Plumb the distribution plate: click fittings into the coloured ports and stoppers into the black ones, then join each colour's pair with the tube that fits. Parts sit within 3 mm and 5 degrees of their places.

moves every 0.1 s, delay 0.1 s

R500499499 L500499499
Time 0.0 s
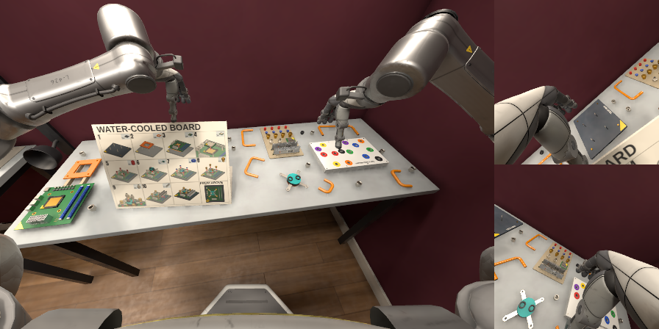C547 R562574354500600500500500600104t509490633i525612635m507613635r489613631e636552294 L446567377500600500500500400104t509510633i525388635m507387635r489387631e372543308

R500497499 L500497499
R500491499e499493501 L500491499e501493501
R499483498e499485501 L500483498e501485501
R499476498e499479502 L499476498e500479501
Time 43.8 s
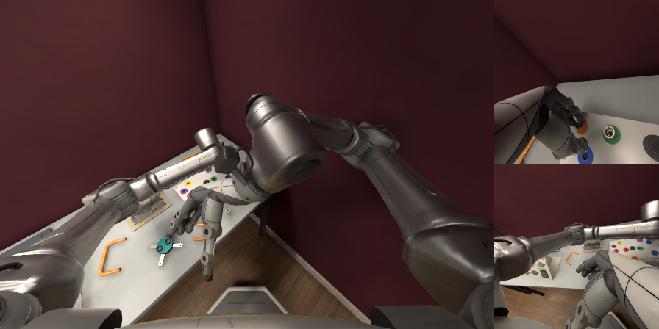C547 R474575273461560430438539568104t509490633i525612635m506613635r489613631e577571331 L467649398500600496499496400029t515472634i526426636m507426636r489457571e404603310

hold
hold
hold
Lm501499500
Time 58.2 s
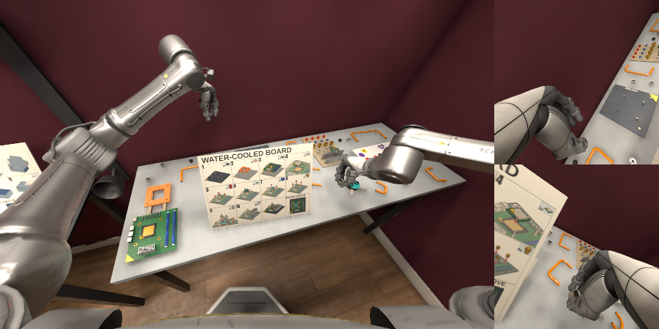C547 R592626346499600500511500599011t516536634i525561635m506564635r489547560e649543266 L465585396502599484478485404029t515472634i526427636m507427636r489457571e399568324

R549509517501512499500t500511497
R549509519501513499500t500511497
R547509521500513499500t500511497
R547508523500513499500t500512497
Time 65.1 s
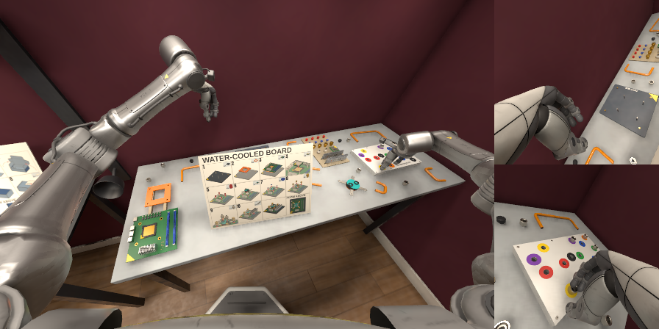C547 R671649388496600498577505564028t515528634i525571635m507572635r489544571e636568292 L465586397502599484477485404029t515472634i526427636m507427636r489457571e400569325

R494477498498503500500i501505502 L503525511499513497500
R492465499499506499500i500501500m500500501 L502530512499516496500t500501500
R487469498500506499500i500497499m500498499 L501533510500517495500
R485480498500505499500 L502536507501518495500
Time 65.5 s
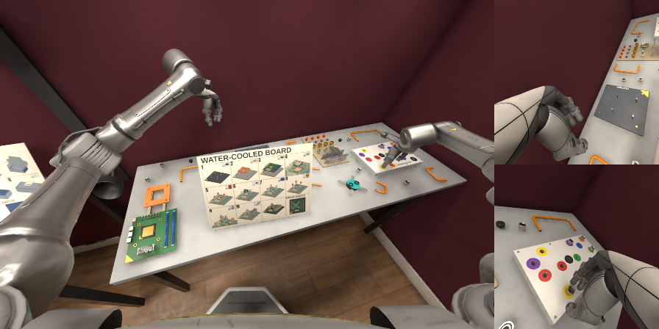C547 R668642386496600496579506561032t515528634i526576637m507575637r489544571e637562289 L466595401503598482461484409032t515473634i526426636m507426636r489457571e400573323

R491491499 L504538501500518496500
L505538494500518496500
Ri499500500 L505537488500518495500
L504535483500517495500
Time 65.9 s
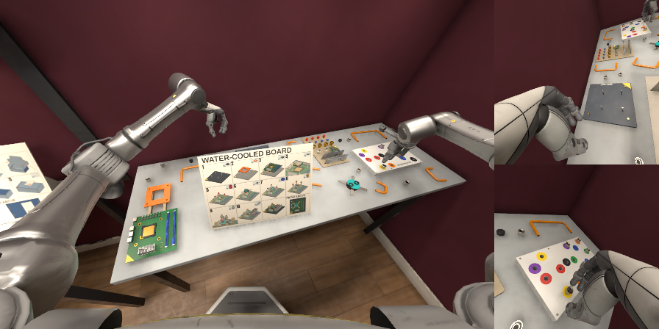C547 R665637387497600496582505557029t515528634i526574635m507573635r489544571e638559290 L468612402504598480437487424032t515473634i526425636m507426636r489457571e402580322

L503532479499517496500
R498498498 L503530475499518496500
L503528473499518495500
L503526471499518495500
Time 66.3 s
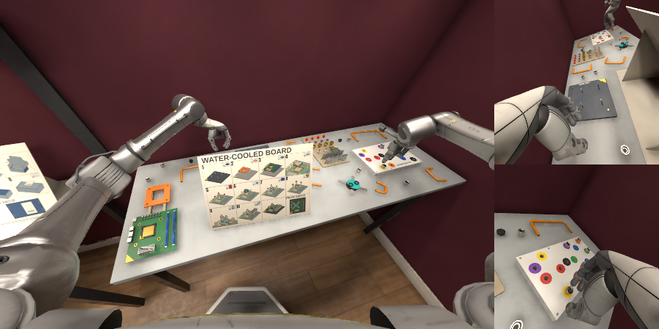C547 R665637387496600496582505557029t515528634i525574635m507573635r489544571e638558290 L470626393504598478418491443032t515473634i526425636m507426636r489457571e401588318

L503526470499518496500
L502527472499517496500
L501528478499516496500
L501528485499515496500
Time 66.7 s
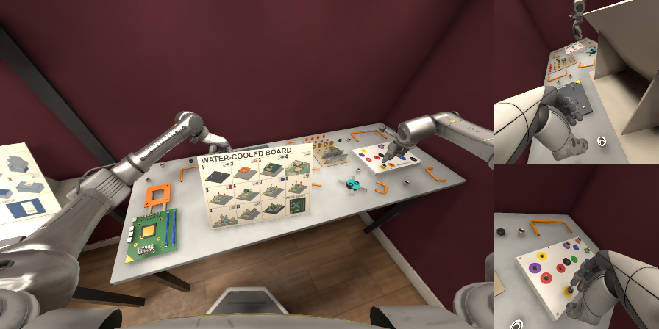C547 R665637387496600496582505557029t515528634i525574635m507573635r489544571e638559290 L472638381505597476406496467032t515473634i526425636m507426636r489457571e399595313

L501525492499510498500
L500518496500505499500
L499509498
hold
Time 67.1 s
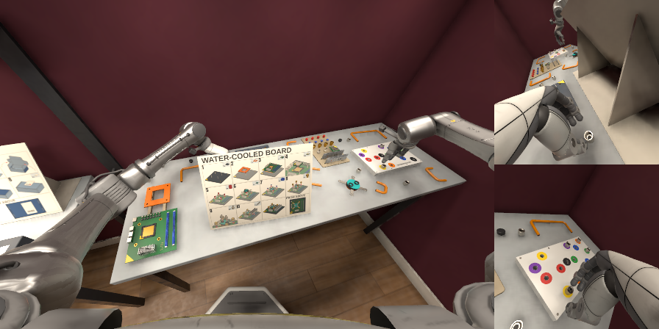C547 R665637387496600496582505557029t515528634i525574635m507573635r489544571e638559290 L472649377505597475402500482032t515473634i526425636m507426636r489457571e402599312

L499499499500500500500
hold
L499499499
hold
L498499499
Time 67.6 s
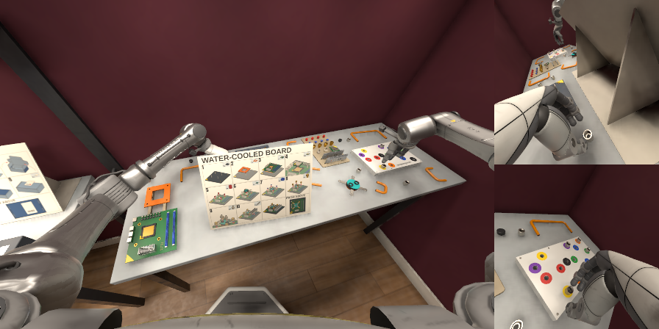C547 R665637387496600496582505557029t515528634i525574635m507573635r489544571e638559290 L472650377505597475402500483032t515473634i526425636m507426636r489457571e402599312

R499498498 L497499499
hold
hold
hold
L500502497
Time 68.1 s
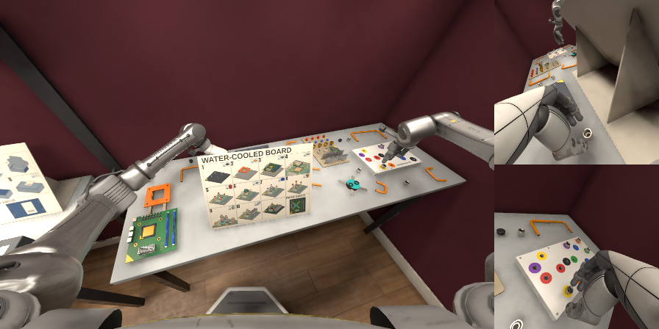C547 R665637386496600496582505557029t515528634i525574635m507573635r489544571e638559290 L471650377505597475402500483032t515473634i526425636m507426636r489457571e402599312

L501506495
L501511495
L500513495t500498500i500502500m500502500
L500512495t501494500i500505500m500506500
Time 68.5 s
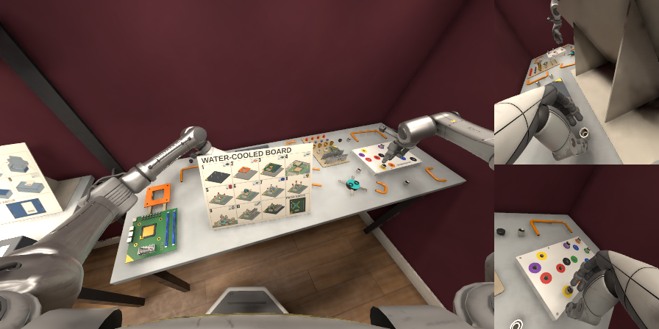C547 R665637386496600496582505557029t515528634i525574635m507573635r489544571e638559290 L472653376505597475402500483031t515473634i526426636m507426636r489457571e402601311

L500510496i500505500
L500507497t501495500i500506500m500506500
L499504497t501496500i500506500m500506500
L499501498t501496500i500506500m500506500
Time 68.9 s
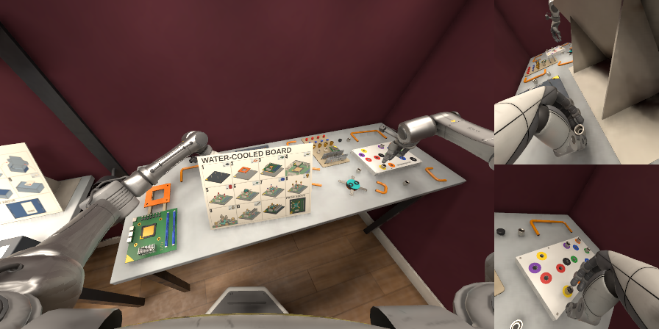C547 R665637386496600496582505557029t515528634i525574635m507573635r489544571e638559290 L472658375505597475402500482016t516466634i526433636m507434636r489457571e403603309

Lt500498500i500506500m500503500
Lt500501500i500506500m500500499
Lt500496499i499502499m499503498
R497498498 L499498499t501490497i499502498m499505498r500500499
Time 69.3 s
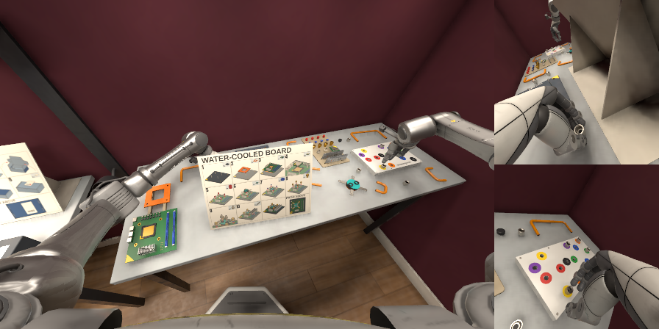C547 R665637386496600496582505557029t515528634i525574635m507573635r489544571e638559290 L472658375505597475402500482014t516467635i526438636m507435636r489457571e403603309

R489496496500497500500 L499489500t501487496i499503498m500506498r500500497
R480492492500494500500 L499477502t501489497
R469488488501491501500 L500464504501501500500t501491498i499505499m500506498r500500497
R459485485501488501500 L503454506502502500500t501491498r500500497
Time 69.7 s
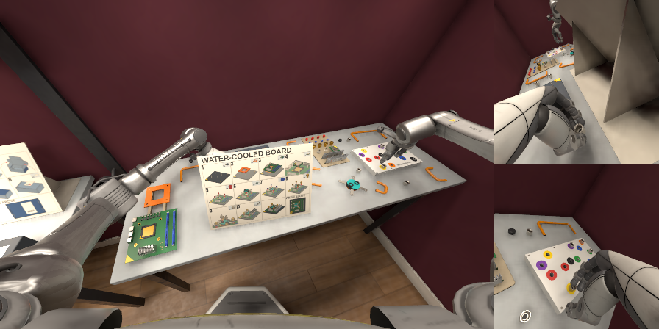C547 R657635384497600496577505564029t515528634i525574635m507573635r489544571e641555285 L472649376504597475401500483012t516465634i526437635m507436636r489457568e402600311

R454484484501487501500 L510451508503503500500t501490498r500500497
R453484483500487501500 L517454510504504500500t501490497r500499497e510476520
R453484483500486502500 L525457513504504500500t501489497r500499497
R452484484500486502500 L529459514504503499500t501489497i499505498r500499497
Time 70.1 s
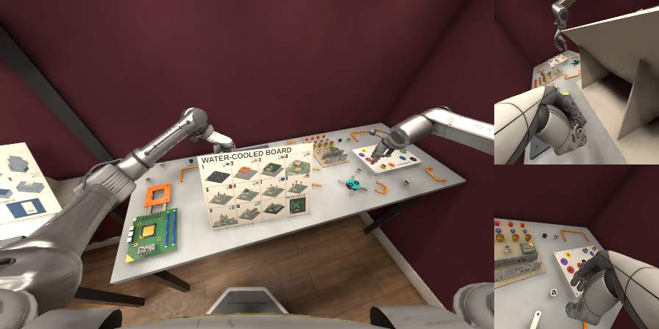C547 R638628377497600497563505578029t515528634i525574635m507573635r489544571e645549278 L480629381503598480401501488012t516465634i526438636m507436636r489456564e405590319

R452484484500486502500 L531460513504503499500t501489497m499506497r500499497
R452483484500486502500 L530461513504503500500t501489497m499507497
R452482483500486502500 L530460513505504500500t501489497r500499499
R452483484500486502500 L529460513505504500500t501488496r500499499
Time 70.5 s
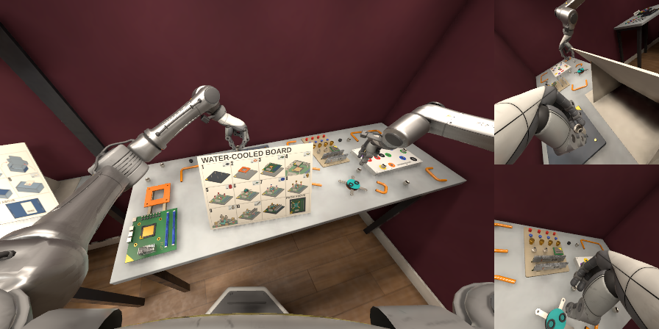C547 R620622372496600497548505588029t515528634i525574635m507573635r489544571e646545275 L492614387503599485400501492011t516465634i526438635m506437635r489455561e413583325

R452484484501486502500 L530460513504503500500t501488496i498506498r500499499
R452484484501486502500 L530461513504503500500t501487496
R452484483500486502500 L528463512504503499500t500487496
R453484484500486501500 L524467510504503499500t500488497
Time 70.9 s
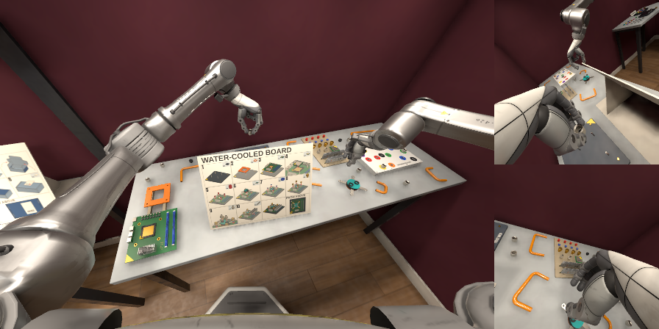C547 R600616365495600497529504596029t515528634i525574635m507573635r489544571e646543274 L505598393502600491400502498011t516464634i525437635m506437635r489454560e426571332

R455484485500487501500 L518474508503502500500t500488497
R460486486500489501500 L512481505503501500500t500487496
R469489489500491501500 L506490502t500487496
R478492493500494501500 Lt500487496
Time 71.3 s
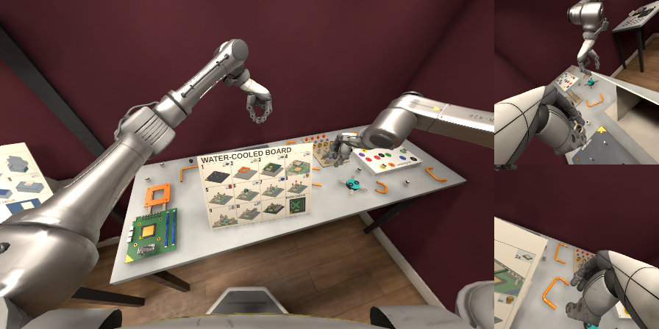C547 R582610359494600497511504599029t515528634i525574635m507573635r489544571e645542277 L512588397502600494400502501011t516464634i525437635m506437635r489454560e436561335

R488496496500497501500 Lt500488496m500507497
Lt500488496
R499499498 Lt499488496
Lt499488497
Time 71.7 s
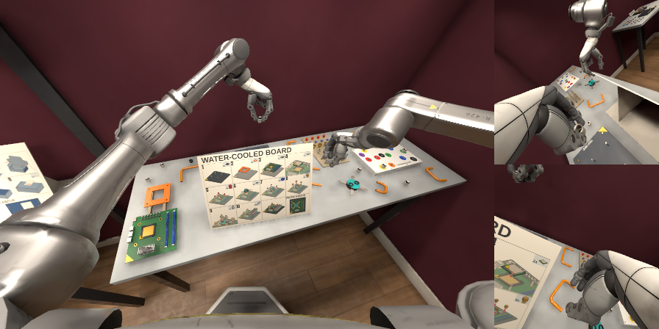C547 R578609358494600496507504600029t515528634i525574635m507573635r489544571e645542278 L513588397502600495400502501011t516464634i525437635m506437635r489454560e437561335

Lt499488497
Lt499488496 B502496498
Lt499487496 B506489493
Lt499487496 B511482487
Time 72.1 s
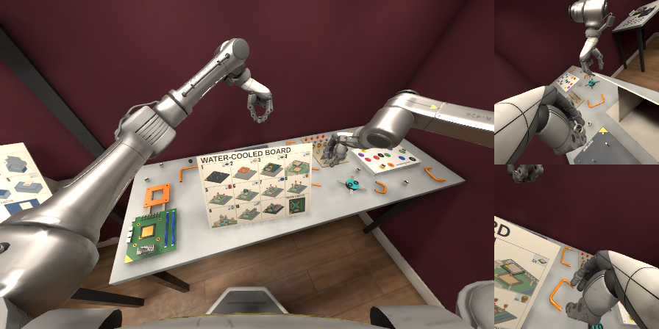C547 R578609358494600496507504600029t515528634i525574635m507573635r489544571e645542278 L513588397502600495400502501011t516464634i525437635m506437635r489454560e437561335

Lt499488496 B515475482
Lt499488496 B518467477
Lt499488496 B522460473
Lt499488497 B525455469
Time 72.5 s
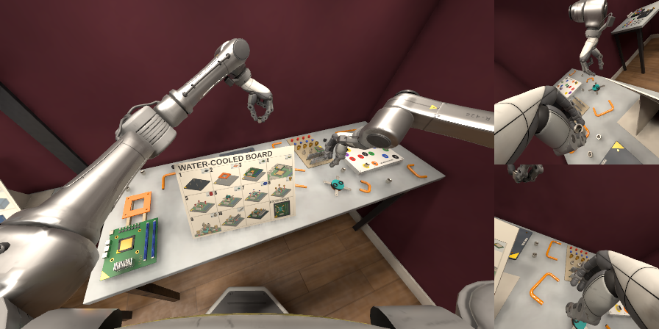C547 R578609358494600496507504600029t515528634i525574635m507573635r489544571e643542278 L513588397502600495400502501011t516464634i525437635m506437635r489454560e435561333

Lt498488497 B527449465
Lt498488497 B529445462
Lt498487496i499506498 B531442460
Lt498487496 B533439458
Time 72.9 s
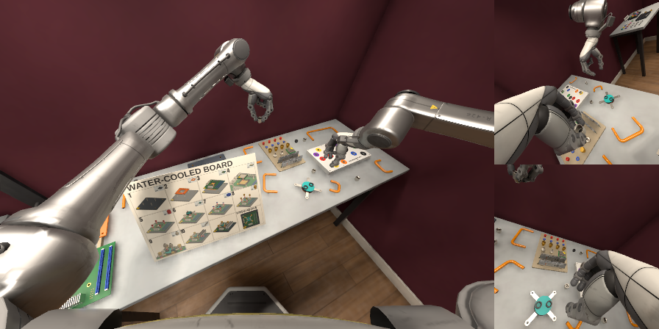C547 R578609358494600496507504600029t515528634i525574635m507573635r489544571e645542278 L513588397502600495400502501011t516465634i525437635m506437635r489454560e437561335

Lt498487496 B533438457
Lt498488496 B533438457
Lt498488496 B533439457
Lt498488496 B532440459
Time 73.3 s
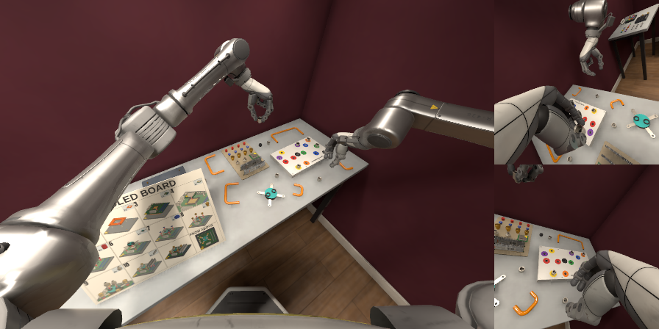C547 R578609358493600496507504600029t515528634i525574635m507573635r489544571e640542278 L513588397502600495400502501011t516465634i526437635m506437635r489454560e432561331

Lt498488496 B531442460
Lt498488496 B529446463
Lt497488497 B527451466
Lt497488497 B524456469
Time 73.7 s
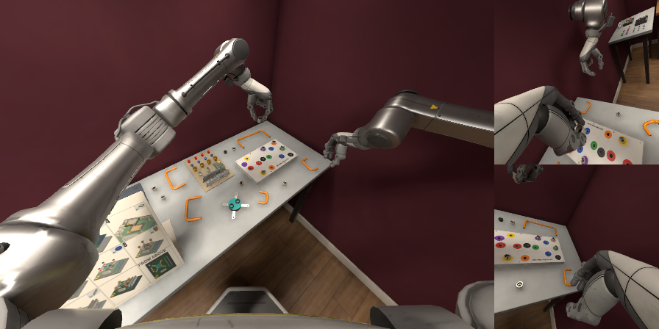C547 R577609358493600496507504600029t515528634i525574635m507573635r489544571e644542277 L512588397502600495400502501011t516465634i526437635m506437635r489454560e436561334

Lt497488497 B521462473
Lt497488496 B517469478
Lt497488496 B514475483
Lt497488496 B510482488
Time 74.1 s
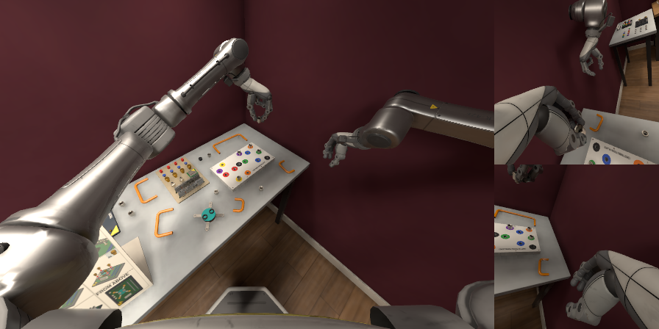C547 R577609358493600496507504600029t515528634i525574635m507573635r489544571e642542278 L512588397502600495400502501011t516465634i526437635m506437635r489454560e433561333

Lt497488496 B505491493
Lt497488496
Lt497488496
Lt497488497
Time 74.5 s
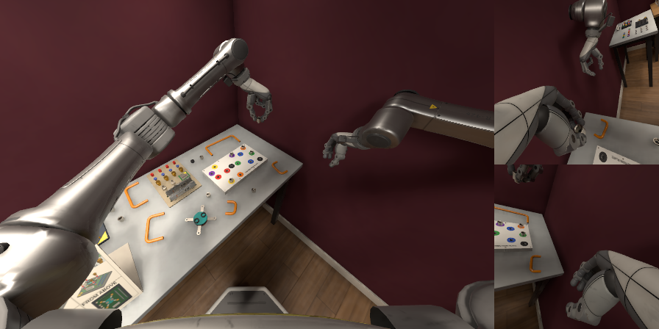C547 R577609358493600496507504600029t515528634i525574635m507573635r489544571e644542278 L512588397502600495400502501011t516465634i526437635m506437635r489454560e435561334

Lt497488497
Lt497488497
Lt496488496
Lt496488496
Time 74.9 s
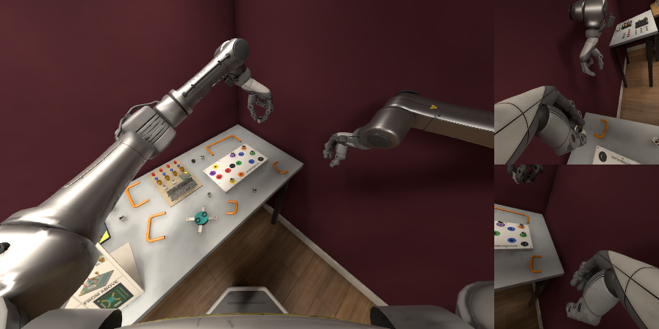C547 R578609358493600496507504600029t515528634i525574635m507573635r489544571e644542278 L513588397502600495400502501011t516465634i526437635m506437635r489454560e437561335

Lt496488496
Lt496488496
Lt496488496
L499503499500499500500t496488496
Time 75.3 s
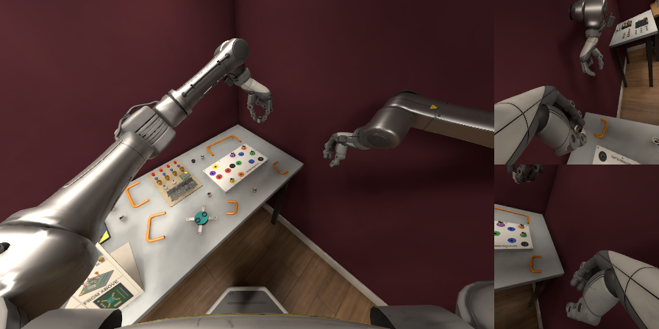C547 R578609358493600496507504600029t515528634i525574635m507573635r489544571e645542278 L513588397502600495400502501011t516465634i526437635m506438635r489454560e437561335

L498511500499497500500t496488497
L495523501497493499500t496488497
L493534502496490499500t496488496
L492542503496488499500t496488496
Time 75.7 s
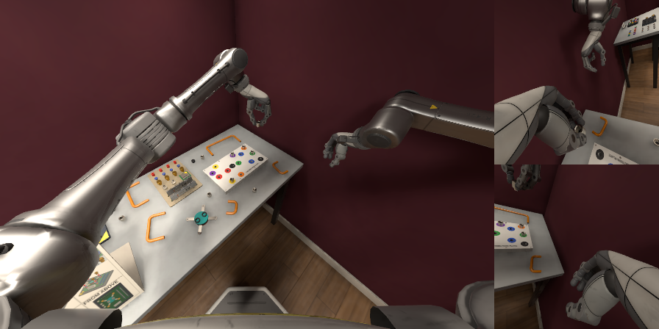C547 R578609358493600496507504600029t515528634i525574635m507573635r489544571e644542278 L511598398503600491400503491011t516465634i526437635m506437635r489454560e435567334

L492545504495487499500t496488496
L492546504495487499500t496488496
L492546504495487499500t496488496
L492545504496487499500t496488496
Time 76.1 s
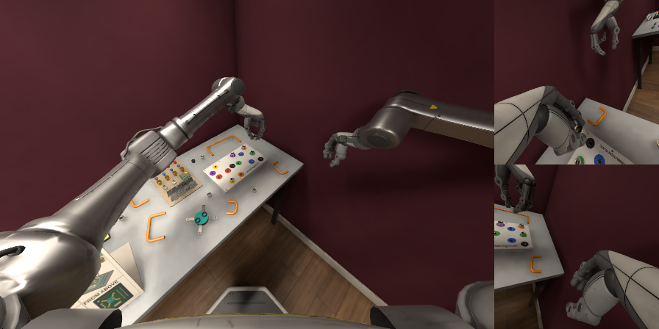C547 R578609358493600496507504600029t515528634i525574635m507573635r489544571e645542278 L509615400506599485403502474011t516465634i526437635m506438635r489454560e434576331

L492545504496487499500t496488496
L492544503496488499500t496488496
L493540502496489499500t496488496
L494533501497491500500t496488497
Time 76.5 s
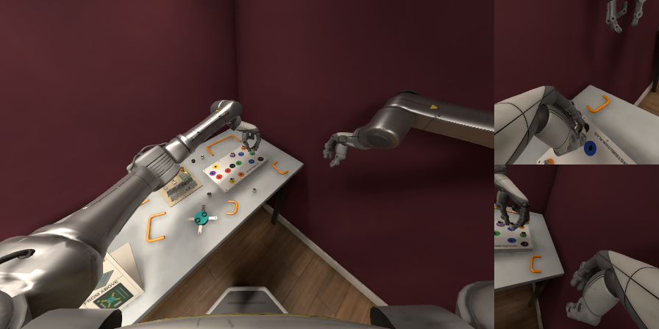C547 R578609358493600496507504600029t515528634i525574635m507573635r489544571e645542278 L506635402511597479410501457011t516465634i526437635m506438635r489454560e434586327

L497524500498494500500t496488497
L498514499t496488496
L498505499t496488496
Lt496488496
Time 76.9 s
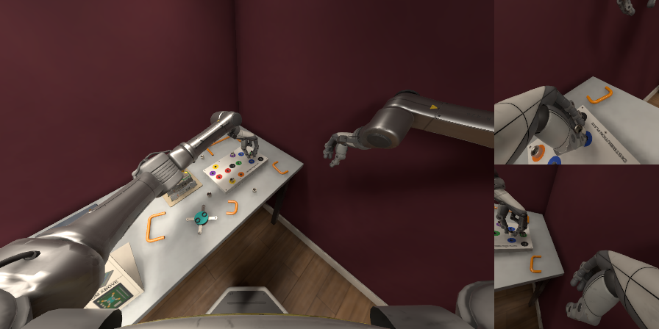C547 R578609358493600496507504600029t515528634i525574635m507573635r489544571e645542278 L505645402513596477413500450011t516465634i526437635m506438635r489454560e436591325

Lt496488496
Lt496488496
Lt496488496
Lt496488497
L500498498t496488497
Lt496488496
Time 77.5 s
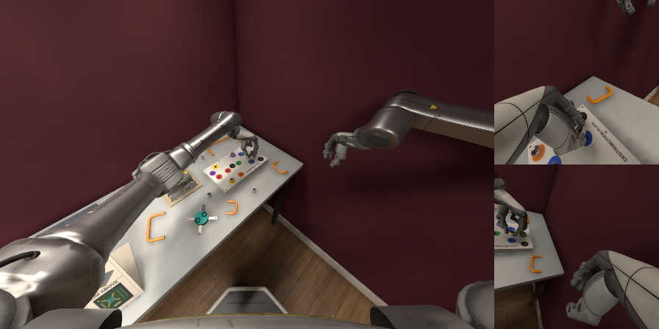C547 R578609358493600496507504600029t515528634i525574635m507573635r489544571e645542278 L505645402513597477413500450011t516465634i526438635m506438635r489454560e436591325

Lt496488496
Lt496488496
Lt496488496
L499498498501500500500t496488496e500496502
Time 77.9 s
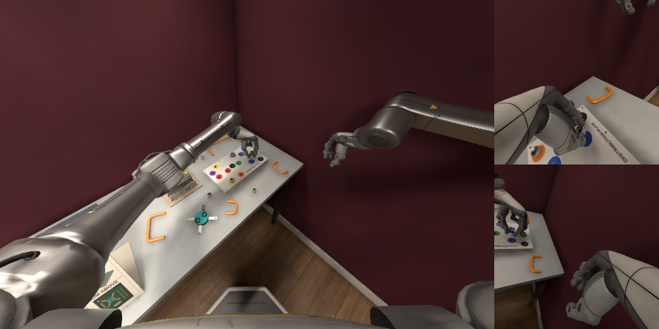C547 R578609358493600496507504600029t515528634i525574635m507573635r489544571e645542278 L505645402513597477413500450011t516465634i526437635m506438635r489454560e436591325

L500498497506500500500t496488496
L500499497511500500500t496488496
L500501496508500499500t496488497
L499501497t496488497
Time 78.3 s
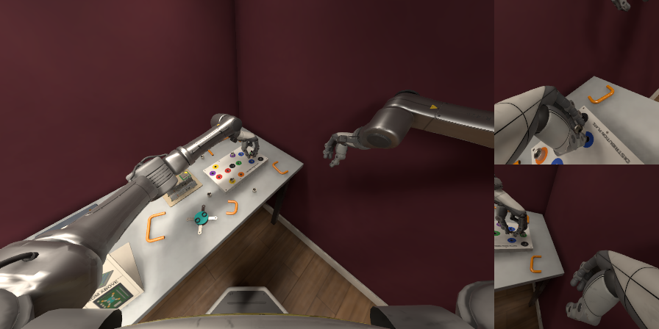C547 R578609358493600496507504600029t515528634i525574635m507573635r489544571e645542278 L506645402513598487413505451011t516465634i526437635m506438635r489454560e431593324

Lt496488496
L499500499500500500500t496488496
Lt496488496
Lt496488496
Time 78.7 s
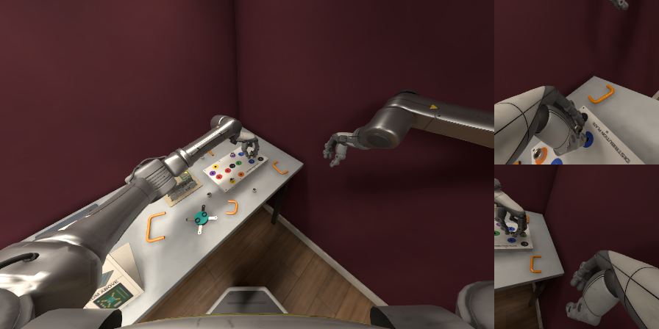C547 R578609358493600496507504600029t515528634i525574635m507573635r489544571e645542278 L506645402513598488413505451011t516465634i526437635m506438635r489454560e430595323

L499499498t496488496
L499502498501500500500t496488496
L499505499501500501500t496488497
L499508499t496488497
L499508499t496488496
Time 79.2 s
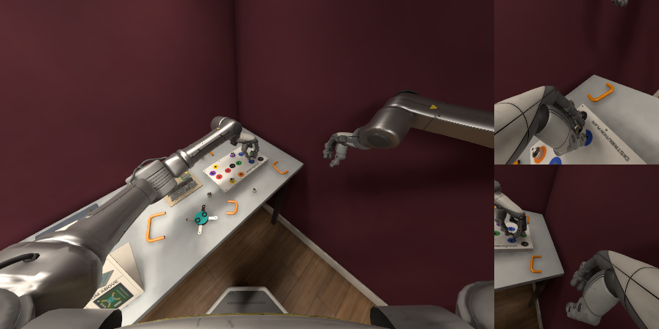C547 R578609358493600496507504600029t515528634i525574635m507573635r489544571e645542278 L506648402512599489413505451011t516465634i526438635m506438635r489454560e431595323

L499507498t496488496
L499505498t496488496
L499505498t496488496
L499504499t496488496
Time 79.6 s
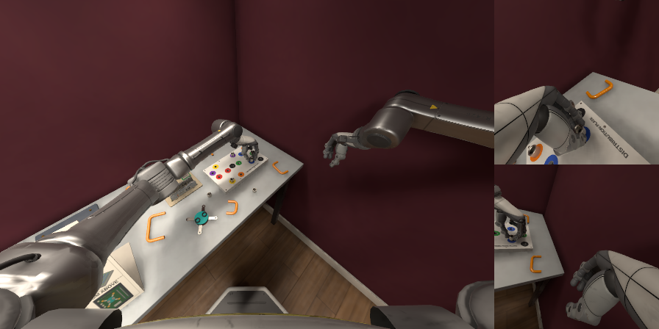C547 R578609358493600496507504600029t515528634i525574635m507573635r489544571e645542278 L506651402512599489413505451011t516465634i526437635m506438635r489454560e432596322

L499503499t496488496
Lt496488497
L499501498t496488497
Lt496488496
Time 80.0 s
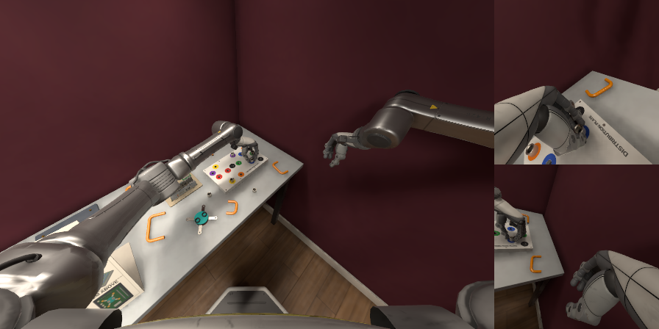C547 R578609358493600496507504600029t515528634i525574635m507573635r489544571e645542278 L506652402512599489413505451011t516465634i526437635m506438635r489454560e432597322

Lt496488496
Lt496488496
Lt496491497i499505498m500506497
L499498499501498500500t499496499i500502499m500502499
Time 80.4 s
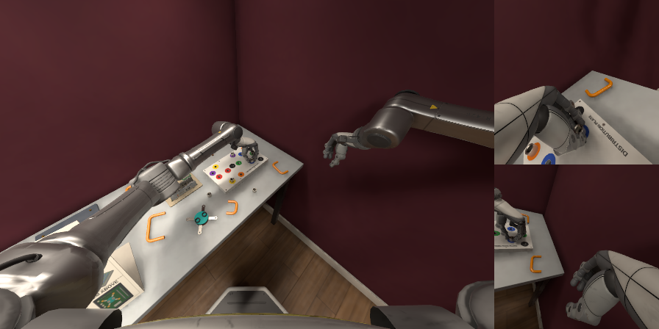C547 R578609358493600496507504600029t515528634i525574635m507573635r489544571e645542278 L506652402512599489413505451011t516465634i526437635m506438635r489454560e432597322

L499498498501495500500t500501500i500499500m500499500
hold
Li500499500m500499500
Lt500501500i500499500m500499500
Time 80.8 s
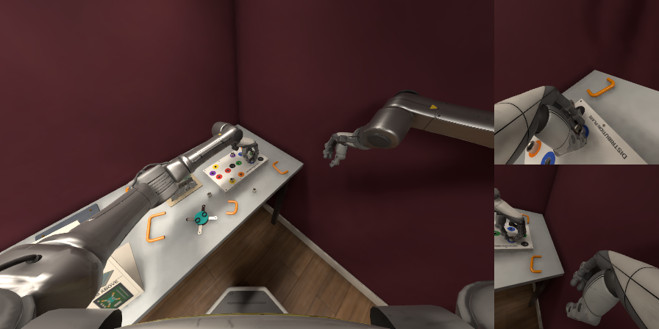C547 R578609358493600496507504600029t515528634i525574635m507573635r489544571e645542278 L506652402512599490415505447014t516466634i526436636m506436636r489454560e431598321

L499498499t500502500i500497500m500497500
L499497499t499506500i500492500m500492500r500501503
L499496499t499506500i500492500m500492500r500502506
L500494498502501503500t499503500r500503507
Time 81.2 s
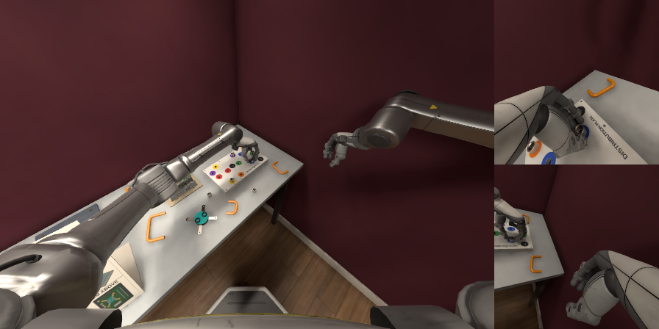C547 R578609358493600496507504600029t515528634i525574635m507573635r489544571e645542278 L506652402512599490415505447024t515470634i526430635m506430636r489454562e431598321

L500492498505502506500r500502507
L500491498507502508500
L500491497507502508500r500500503
L495492494503502508500
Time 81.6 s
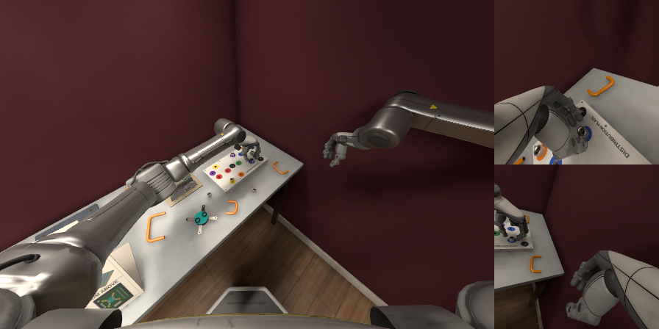C547 R578609358493600496507504600029t515528634i525574635m507573635r489544571e645542278 L506649402503600497414501449029t515472634i526427636m506427636r489457570e430597321

L489493491498501508500
L489496492497500505500
L492500495
L495505496
